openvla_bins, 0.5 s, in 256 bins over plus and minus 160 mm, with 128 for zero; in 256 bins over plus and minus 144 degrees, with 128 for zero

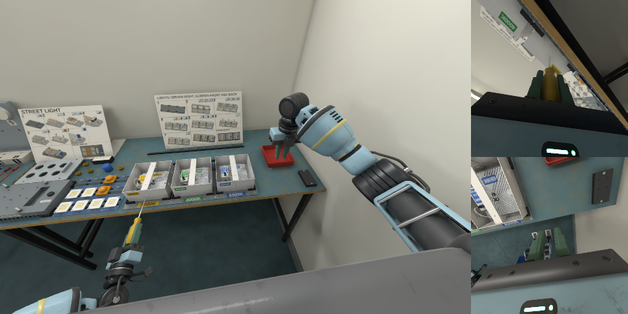R 182 -7 634, -1 75 67, 99 -9 11, 20. L -376 268 589, -13 -67 73, -83 48 29, 25. Base. Head -8 42. Camera 638, 0 -74 -67

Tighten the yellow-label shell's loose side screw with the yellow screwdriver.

128 128 128 128 128 128 46 127 122 135 128 128 128 1 128 128 128 128 128
